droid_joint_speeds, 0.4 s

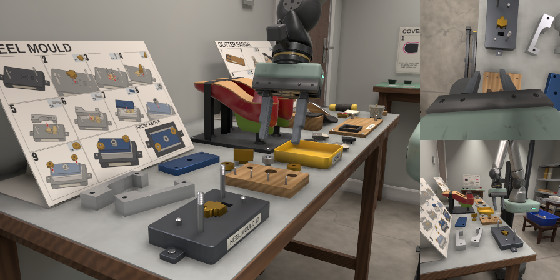R joints 88 17 32 135 35 22 83, 313 -283 908, 41 5 -91, 13 -99 1, 44. Torso joints 498. Camera 919 -36 1060, -82 -52 -24, -54 84 -1

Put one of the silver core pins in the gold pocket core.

[0.20, 0.06, 0.07, 0.15, 0.14, -0.11, -0.35, 0.60, -0.001]
